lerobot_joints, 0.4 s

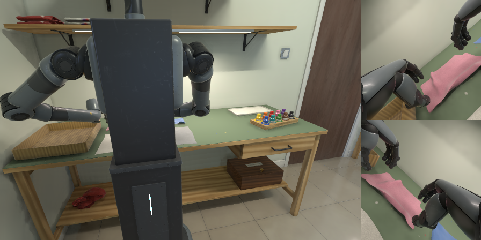R joints 29 21 -66 92 -19 -57 73, 565 67 73, 33 8 -94, 91 23 34, 46, tips 16 15 123, 26 78 125, 6 78 125, -15 78 121. L joints 9 61 -46 107 -12 -33 80, 571 245 73, 34 -5 -94, -94 9 -34, 46, tips 17 -15 124, 26 -78 124, 6 -78 125, -15 -78 121. Torso joints 700. Base. Camera -621 -20 489, 92 -17 -36, -19 -98 -2
{"right_j1.pos": 29.2, "right_j2.pos": 20.7, "right_j3.pos": -65.6, "right_j4.pos": 92.0, "right_j5.pos": -19.1, "right_j6.pos": -57.1, "right_j7.pos": 73.1, "right_grip.pos": 48, "right_thumb_x.pos": 16.3, "right_thumb_y.pos": 15.4, "right_thumb_z.pos": 123.3, "right_index_x.pos": 26.4, "right_index_y.pos": 77.8, "right_index_z.pos": 125.0, "right_middle_x.pos": 5.6, "right_middle_y.pos": 78.0, "right_middle_z.pos": 124.7, "right_ring_x.pos": -15.4, "right_ring_y.pos": 78.3, "right_ring_z.pos": 121.2, "left_j1.pos": 9.1, "left_j2.pos": 60.9, "left_j3.pos": -46.4, "left_j4.pos": 107.0, "left_j5.pos": -12.5, "left_j6.pos": -33.5, "left_j7.pos": 79.5, "left_grip.pos": 48, "left_thumb_x.pos": 16.9, "left_thumb_y.pos": -15.3, "left_thumb_z.pos": 123.7, "left_index_x.pos": 26.4, "left_index_y.pos": -77.9, "left_index_z.pos": 124.5, "left_middle_x.pos": 5.6, "left_middle_y.pos": -78.1, "left_middle_z.pos": 124.9, "left_ring_x.pos": -15.4, "left_ring_y.pos": -77.9, "left_ring_z.pos": 120.9, "t1.pos": 700.1, "forward.pos": 0.0, "left.pos": 0.0, "turn_left.pos": 0.0}

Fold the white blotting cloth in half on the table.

{"right_j1.pos": 27.6, "right_j2.pos": 18.8, "right_j3.pos": -67.0, "right_j4.pos": 84.3, "right_j5.pos": -24.2, "right_j6.pos": -51.6, "right_j7.pos": 78.0, "right_grip.pos": 48, "right_thumb_x.pos": 16.1, "right_thumb_y.pos": 15.7, "right_thumb_z.pos": 123.4, "right_index_x.pos": 26.1, "right_index_y.pos": 78.0, "right_index_z.pos": 124.9, "right_middle_x.pos": 5.6, "right_middle_y.pos": 78.0, "right_middle_z.pos": 124.6, "right_ring_x.pos": -15.5, "right_ring_y.pos": 78.3, "right_ring_z.pos": 121.4, "left_j1.pos": 7.1, "left_j2.pos": 54.3, "left_j3.pos": -45.8, "left_j4.pos": 98.4, "left_j5.pos": -20.6, "left_j6.pos": -28.6, "left_j7.pos": 81.9, "left_grip.pos": 48, "left_thumb_x.pos": 16.7, "left_thumb_y.pos": -14.8, "left_thumb_z.pos": 123.8, "left_index_x.pos": 26.5, "left_index_y.pos": -78.4, "left_index_z.pos": 124.7, "left_middle_x.pos": 5.6, "left_middle_y.pos": -77.3, "left_middle_z.pos": 124.8, "left_ring_x.pos": -15.6, "left_ring_y.pos": -77.5, "left_ring_z.pos": 120.8, "t1.pos": 743.3, "forward.pos": 0.0, "left.pos": 0.0, "turn_left.pos": 0.0}
